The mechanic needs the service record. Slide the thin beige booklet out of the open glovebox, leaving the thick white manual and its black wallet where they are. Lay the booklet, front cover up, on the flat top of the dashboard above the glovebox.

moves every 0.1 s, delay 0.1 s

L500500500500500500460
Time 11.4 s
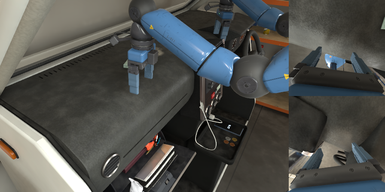C535 R598594527498600502496498600094e642559463 L498592402499600502544498590094e561559357

R501498500501500501500 L504500498502498501460
R503495500503500502500 L510499496505496502460
R507493497506501504500 L517499493508493504460
R511491494509502506500 L523499490512491505460
R515492488511501507500 L527500488514489505460
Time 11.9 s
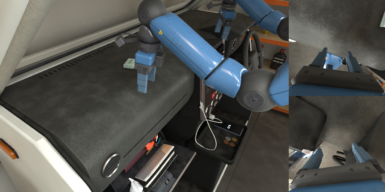C535 R600592526492599511498489599094e646566458 L505592399492599514535489593047e569570350

R518493481512501508500 L526500488513488505460
R520497474511501507500 L524502490513488504468
R522502469508500505500 L521504492513487503500
R522510466506499504500 L518507494512486502500
R522517465504500503500 L516510495511486502500
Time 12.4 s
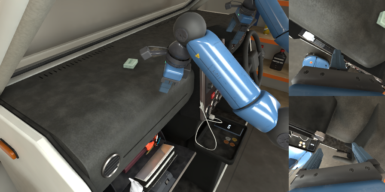C535 R611591513481594528500472596094e656580444 L517593394480592533516470594000e582583340

R521524466 L514511495511485501500
R521530469 L513512496511485500500
R519535473499500499500 L511514497510485499500
R517538476 L510516498510484499500
R515539479498500499500 L508517499510484499500
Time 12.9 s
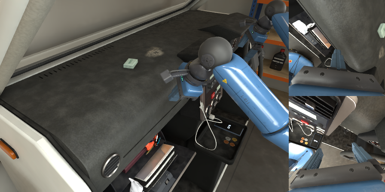C535 R623609495480593530501470595094e672593419 L524601392467583544487450585000e601592328

R514538482497501498500 L506517499510484498500
R511534486497501498500 L505518499509484497500
R508530489 L505519500509484497500
R506523493499500499500 L505520500509484497500
R504516495499500499500 L505519499509484497500
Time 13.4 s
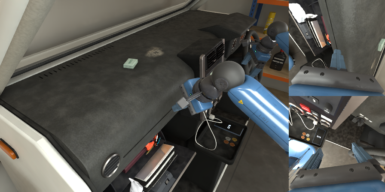C535 R628627488483595526501474596094e680595408 L527612392457577547460437567000e613595321

R502509497 L505518499509486497500
R500504499 L504517500508487497500
L503513500506489498500
L502507500504493499500
L501504500502497499500
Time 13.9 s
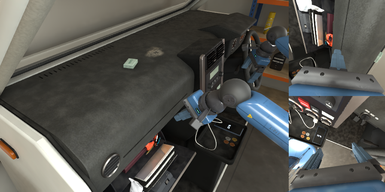C535 R629629487483595526501474597094e680595407 L529619392450573546444432547000e619595316

hold
L500501499500499500500
hold
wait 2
R501501500 L500501500
R501505500e500505501 L500505500e500505500
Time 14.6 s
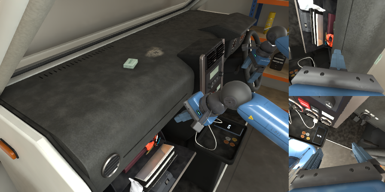C535 R629629487483595526501474597094e680595407 L529620392449573546443432546000e620595316

R500511500e499512501 L500510500e500512500
R500516500e499517501 L500515500e500517500
R500520500e500519500 L500520501e500519500
R500524499e500520499 L500525500e501520499
R500525499e500520499 L500525500e501520499
